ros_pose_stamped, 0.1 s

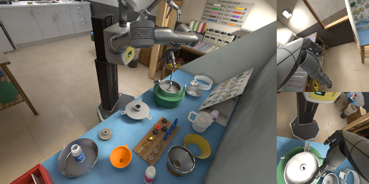R 468 -178 1030, 22 -27 -94, -59 73 -35, 69, tips 9 -8 134, 17 109 135, 6 47 80, -11 43 71. L 385 555 1197, 0 0 -100, -100 0 0, 104, tips 9 10 133, 25 -112 135, 7 -113 135, -11 -113 131. Base. Camera 473 -1026 1464, -18 74 -65, 95 29 7
right_pose: {position: {x: 0.4675, y: -0.1777, z: 1.0296}, orientation: {x: -0.329, y: 0.928, z: -0.167, w: 0.057}}
right_gripper: {position: 0.0692}
right_thumb: {thumb_x: 0.0091, thumb_y: -0.0075, thumb_z: 0.1337}
right_index: {index_x: 0.0167, index_y: 0.1086, index_z: 0.1355}
right_middle: {middle_x: 0.0064, middle_y: 0.0473, middle_z: 0.0802}
right_ring: {ring_x: -0.0106, ring_y: 0.0433, ring_z: 0.0713}
left_pose: {position: {x: 0.3852, y: 0.5553, z: 1.1965}, orientation: {x: 0.707, y: -0.707, z: 0.000, w: 0.002}}
left_gripper: {position: 0.1037}
left_thumb: {thumb_x: 0.0088, thumb_y: 0.0099, thumb_z: 0.1331}
left_index: {index_x: 0.0249, index_y: -0.1124, index_z: 0.1349}
left_middle: {middle_x: 0.0065, middle_y: -0.1126, middle_z: 0.1353}
left_ring: {ring_x: -0.0113, ring_y: -0.1133, ring_z: 0.1313}
base: {forward: 0.0000, left: 0.0000, turn_left: 0.000}

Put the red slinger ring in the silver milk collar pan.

right_pose: {position: {x: 0.4688, y: -0.1915, z: 1.0475}, orientation: {x: -0.407, y: 0.898, z: -0.153, w: 0.066}}
right_gripper: {position: 0.0560}
right_thumb: {thumb_x: 0.0111, thumb_y: 0.0026, thumb_z: 0.1337}
right_index: {index_x: 0.0166, index_y: 0.0987, index_z: 0.1355}
right_middle: {middle_x: 0.0063, middle_y: 0.0470, middle_z: 0.0804}
right_ring: {ring_x: -0.0106, ring_y: 0.0436, ring_z: 0.0713}
left_pose: {position: {x: 0.3851, y: 0.5550, z: 1.1967}, orientation: {x: 0.707, y: -0.707, z: 0.000, w: 0.001}}
base: {forward: 0.0000, left: -0.0001, turn_left: 0.000}
